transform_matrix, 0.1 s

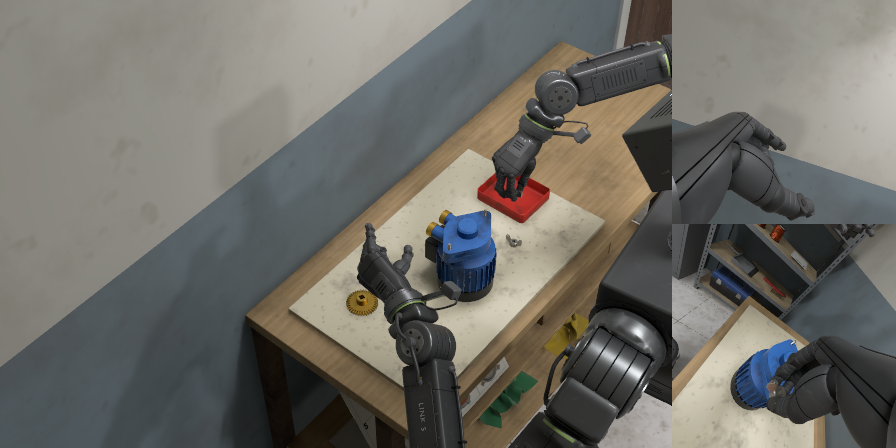R 432 -229 215, 1 0 -100, 29 96 0, 9, tips 13 29 105, 20 49 105, 5 50 106, -8 35 48, -18 35 43. L 483 115 373, 44 -87 -22, -82 -29 -49, 40, tips 13 -3 105, 13 -75 107, 5 -37 62, -8 -34 55, -18 -33 50. Base. Camera -163 1045 1623, 43 -53 -73, -82 -58 -6
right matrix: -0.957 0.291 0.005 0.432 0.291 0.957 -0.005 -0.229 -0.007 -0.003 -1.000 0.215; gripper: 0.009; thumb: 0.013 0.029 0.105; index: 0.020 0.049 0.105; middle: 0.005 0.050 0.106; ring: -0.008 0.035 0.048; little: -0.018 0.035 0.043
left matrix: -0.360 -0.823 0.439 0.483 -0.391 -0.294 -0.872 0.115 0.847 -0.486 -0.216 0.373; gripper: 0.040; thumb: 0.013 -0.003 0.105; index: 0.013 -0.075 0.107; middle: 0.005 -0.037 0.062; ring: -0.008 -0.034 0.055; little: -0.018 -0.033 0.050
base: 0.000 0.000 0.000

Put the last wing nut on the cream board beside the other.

right matrix: -0.989 0.146 -0.003 0.406 0.146 0.989 -0.003 -0.249 0.003 -0.003 -1.000 0.157; gripper: 0.000; thumb: 0.014 0.041 0.101; index: 0.019 0.043 0.104; middle: 0.004 0.044 0.103; ring: -0.008 0.036 0.047
left matrix: -0.546 -0.735 0.402 0.481 -0.547 -0.051 -0.836 0.076 0.635 -0.676 -0.374 0.351; gripper: 0.031; thumb: 0.013 0.003 0.105; index: 0.013 -0.081 0.105; middle: 0.005 -0.037 0.063; ring: -0.008 -0.035 0.055; little: -0.018 -0.033 0.051
